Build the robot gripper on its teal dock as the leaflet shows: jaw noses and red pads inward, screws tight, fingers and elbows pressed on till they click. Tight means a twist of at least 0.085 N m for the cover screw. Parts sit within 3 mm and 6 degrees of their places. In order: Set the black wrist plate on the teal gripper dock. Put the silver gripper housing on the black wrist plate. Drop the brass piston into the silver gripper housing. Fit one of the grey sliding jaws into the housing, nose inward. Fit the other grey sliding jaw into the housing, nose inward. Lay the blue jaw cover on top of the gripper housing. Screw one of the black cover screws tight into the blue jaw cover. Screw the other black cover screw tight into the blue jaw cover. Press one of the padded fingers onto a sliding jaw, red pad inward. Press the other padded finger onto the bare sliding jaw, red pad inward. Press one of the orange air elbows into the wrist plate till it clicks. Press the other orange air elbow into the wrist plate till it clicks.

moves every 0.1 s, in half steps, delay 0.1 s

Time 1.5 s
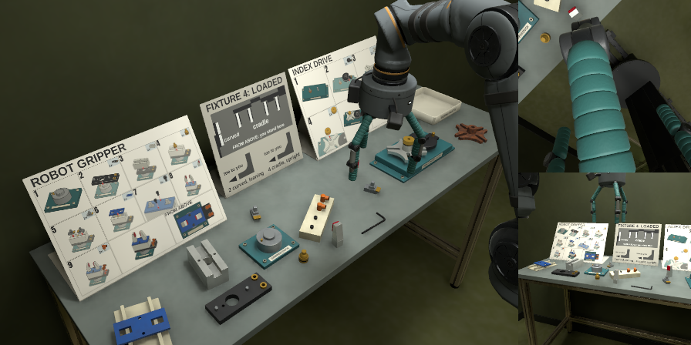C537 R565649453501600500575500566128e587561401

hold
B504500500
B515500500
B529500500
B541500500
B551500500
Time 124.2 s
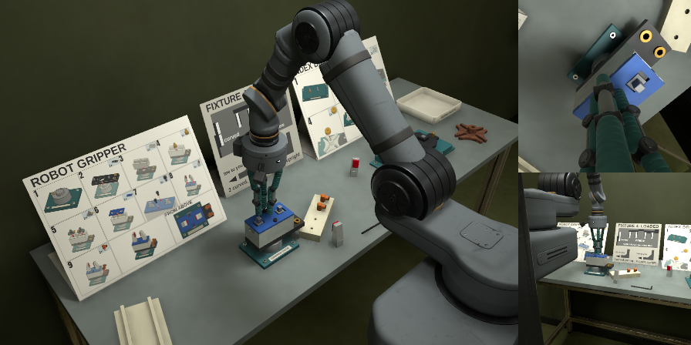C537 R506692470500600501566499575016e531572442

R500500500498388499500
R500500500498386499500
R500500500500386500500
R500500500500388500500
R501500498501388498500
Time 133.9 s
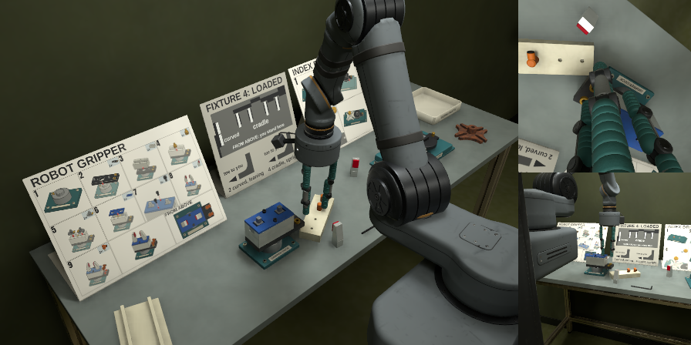C537 R538688469499600500542501409046e549563440

R568538498499526497500
R536544499501512498500
R513532498
hold
R500500500
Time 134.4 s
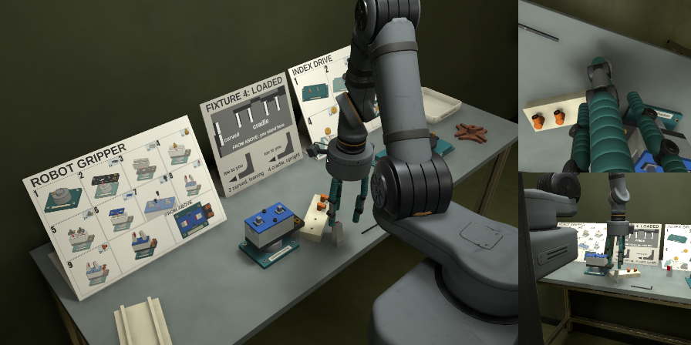C537 R553697469500600500522500402055e556568449

R502500501500500500500
hold
hold
hold
hold
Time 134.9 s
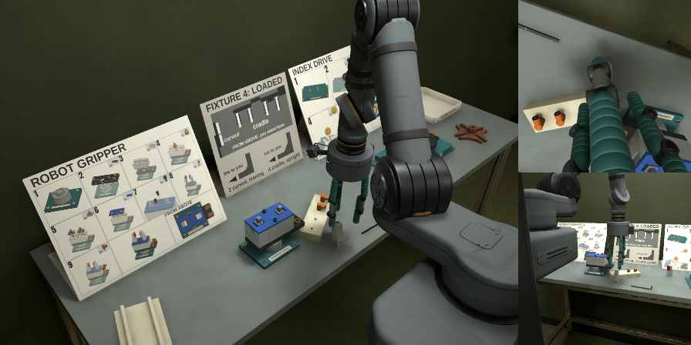C537 R553697469500600500522500402055e557568449

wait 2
R499502502
hold
R500500500
hold
R498502499500492500491
R496514501500464500500
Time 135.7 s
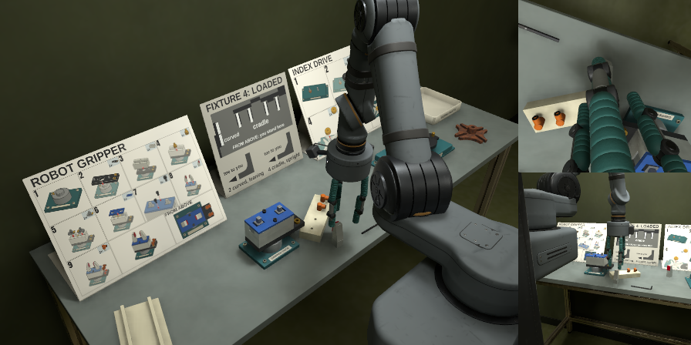C537 R553697469500600500523500403055e556568449

R495526503498446499489
R497536501498460499500
R497542501500482500500
R498542499502494501500
R500540500
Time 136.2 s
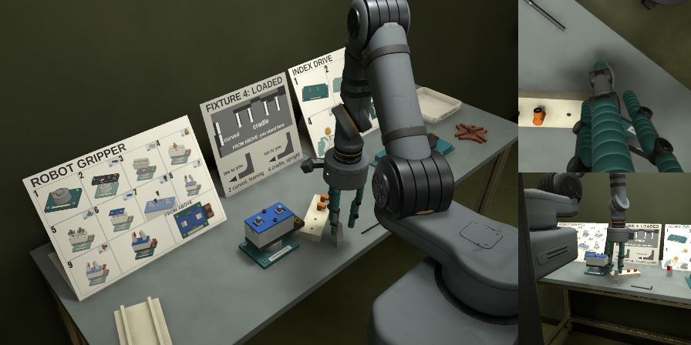C537 R552706469500600499551499414044e554576457

R500532500
R500522500500500500460
R500510500500500500460
R500502500500500500460
R501500498500500500460
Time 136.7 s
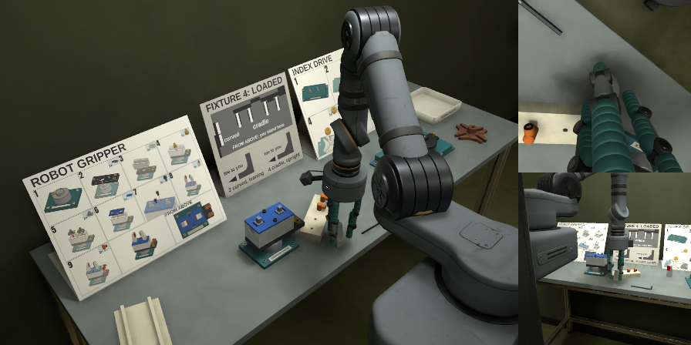C537 R552713469500600500551500414036e554580461

hold
hold
hold
hold
hold
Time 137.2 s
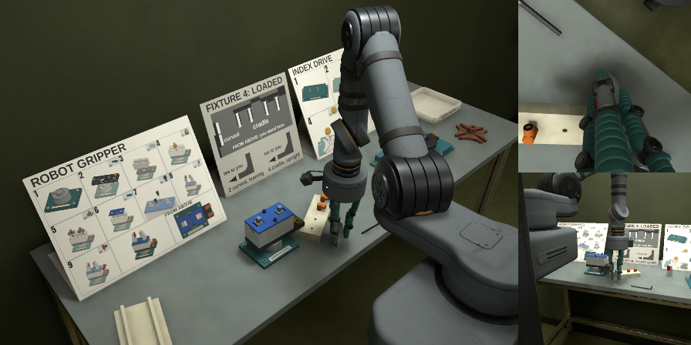C537 R552713469500600500552500414024e554580461

hold
R497472501e499478470
R491444501500496500500e499454449
R477422499500480500500e492442439
R460414500500460500500
R447424502500434500500
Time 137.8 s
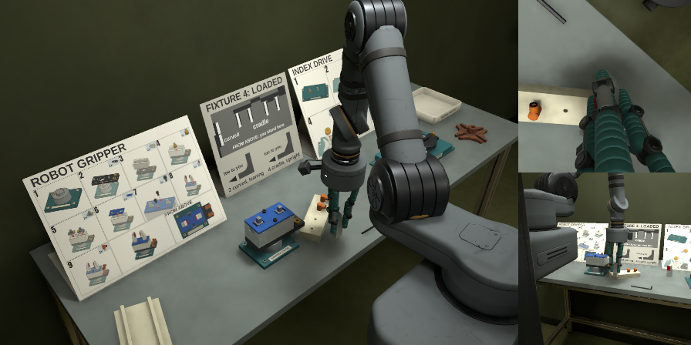C537 R549699469500600500561500420024e552568447

R441440502498414499500
R439452502498404499500
R439458502500402500500
R439462502500404500500
R437462501500404500500
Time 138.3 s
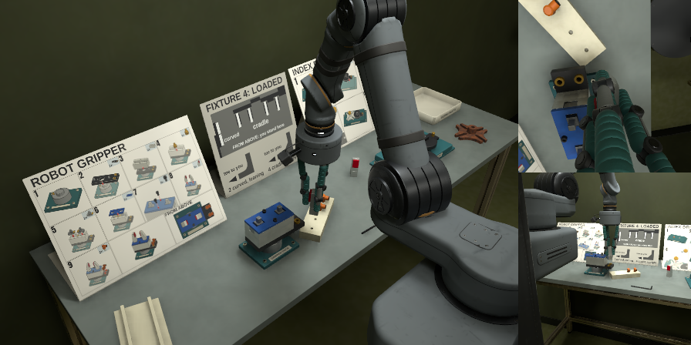C537 R533684470501600501600499492024e546562438

R430460503500406500500
R428466503498414499500
R446496500498442499500
R468524501499472502500
R487522502501490503500
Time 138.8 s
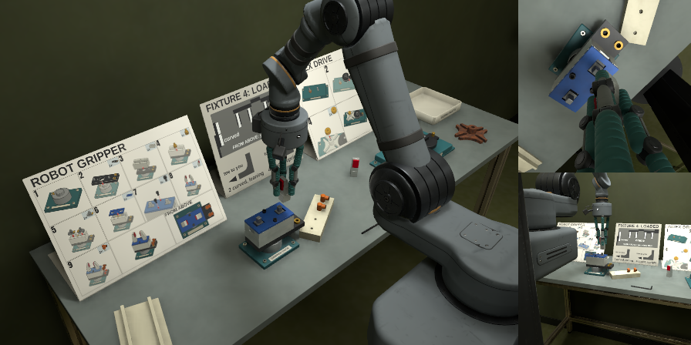C537 R516678470502600500580498560024e540564436

R497508501
hold
R500498500500500500500
R500500500
hold
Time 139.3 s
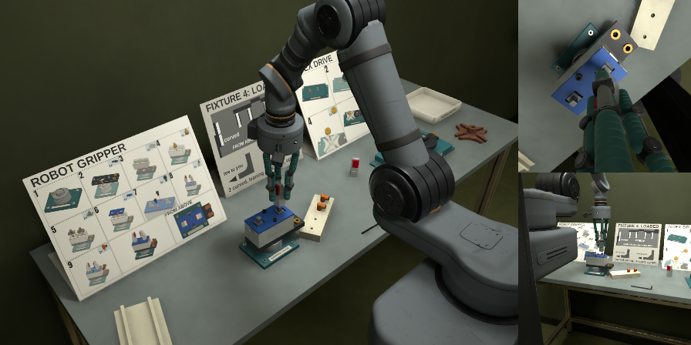C537 R515680470501600501578499562024e539564437

R502502501
R500504500501500498500
R499506502
R499506502501500498500
R500504500
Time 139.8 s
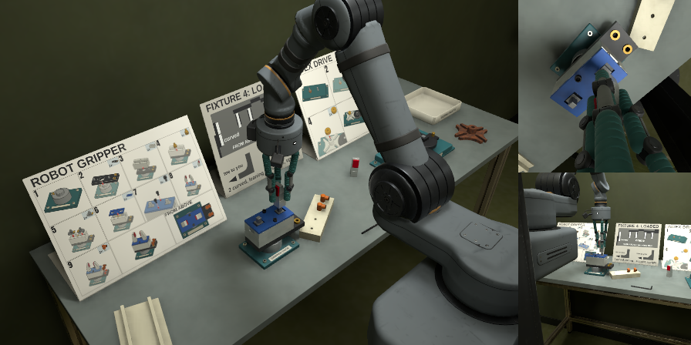C537 R515681470502600501578498562024e538565437

R501504498
R501506498
R500506500
R499506502
R502506501
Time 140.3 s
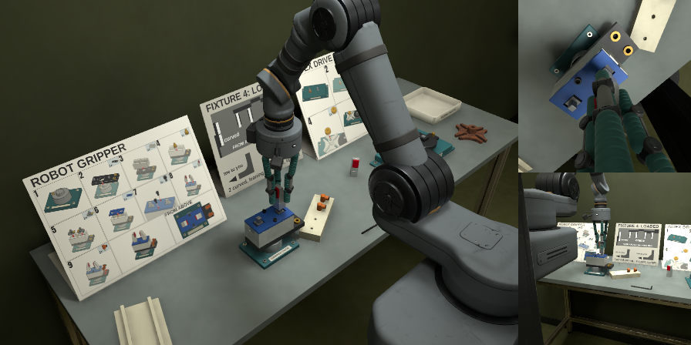C537 R515683470502600501578497562024e537566438

R504506501
R503506503
R501506503
R502508501
R500508500
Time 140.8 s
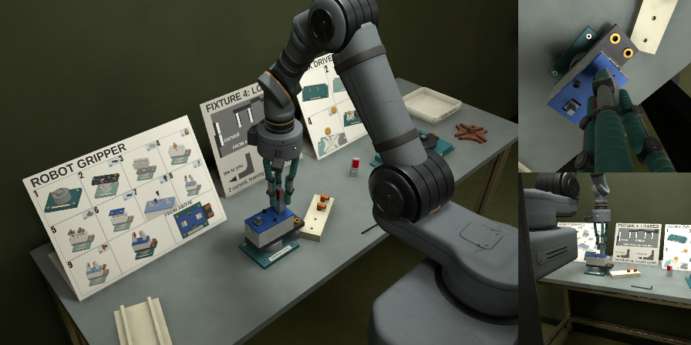C537 R516685471502600501578498562024e537567439

R500508500
R500508500
R500510500
R500514500
R500516500
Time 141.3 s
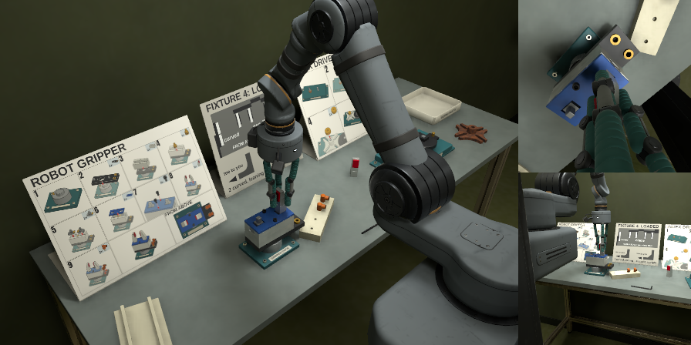C537 R516686471502600501578497562024e537567439

R500516500
hold
R500512500
R500508500
R500504500
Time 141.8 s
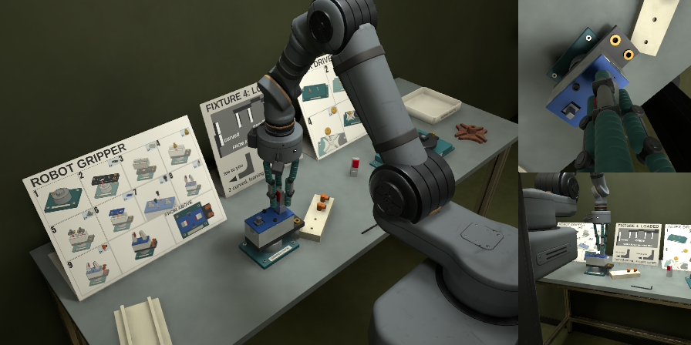C537 R516686471502600502578497562024e537567439

R500500500
R500496500500500500500
R500494500
hold
hold
hold
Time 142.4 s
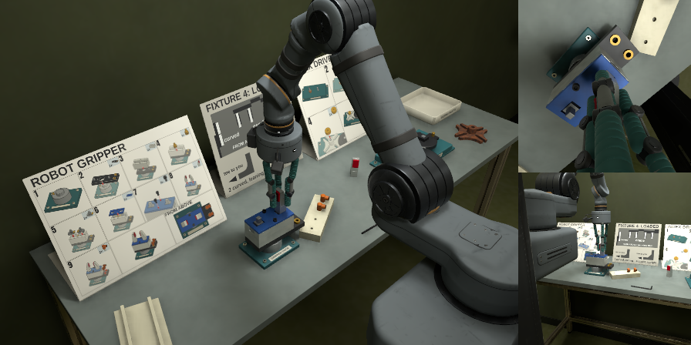C537 R516686471503600502578497562024e537567439

hold
hold
R501498498
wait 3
R500500500500500500500
hold
hold
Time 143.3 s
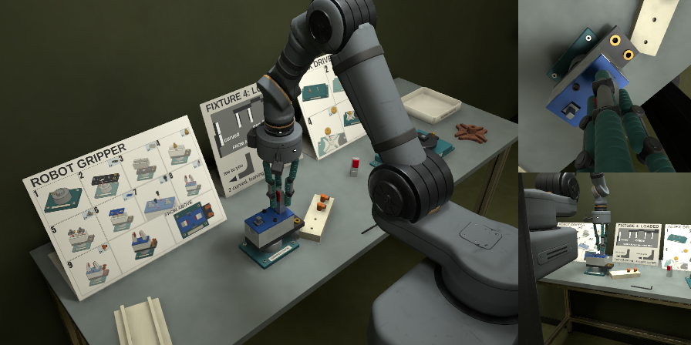C537 R516686471503600502578497562024e536567439

hold
R500500500500500500511
hold
hold
hold
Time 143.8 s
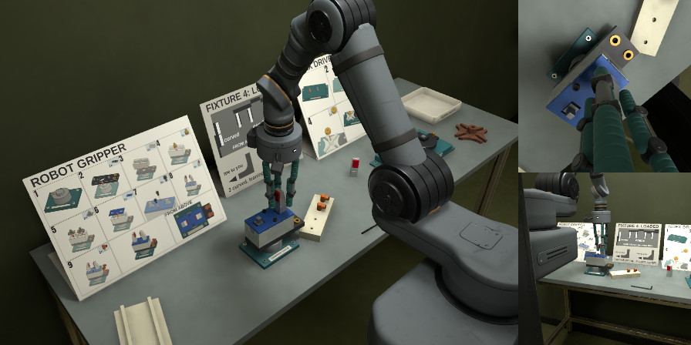C537 R516686471503600502578496562035e536567439

R500494500
R501468498
R500438500497500501500
R503414503
R513410512500502500500
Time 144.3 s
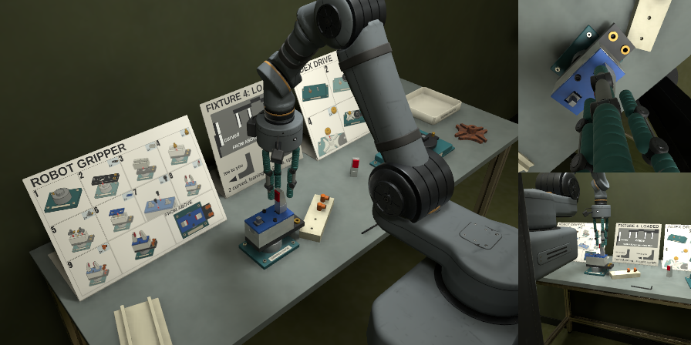C537 R516673471502600501578497562035e541562434

R532434539500508500500
R551466564498518499504
R564502577498528499500
R567528580500534500506
R564538577502540501500
